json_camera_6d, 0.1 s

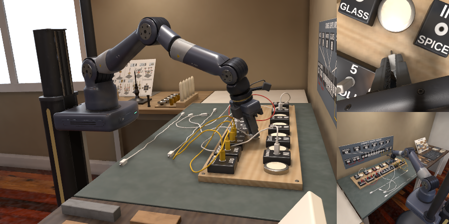R 282 69 1045, 37 87 32, 33 20 -92, 12. Base. Camera 1187, -7 -97 -22
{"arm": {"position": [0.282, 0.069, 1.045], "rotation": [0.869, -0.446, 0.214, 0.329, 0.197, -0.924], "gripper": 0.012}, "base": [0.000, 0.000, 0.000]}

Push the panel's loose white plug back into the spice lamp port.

{"arm": {"position": [0.281, 0.052, 1.041], "rotation": [0.866, -0.440, 0.237, 0.344, 0.180, -0.922], "gripper": 0.000}, "base": [0.000, 0.000, 0.000]}
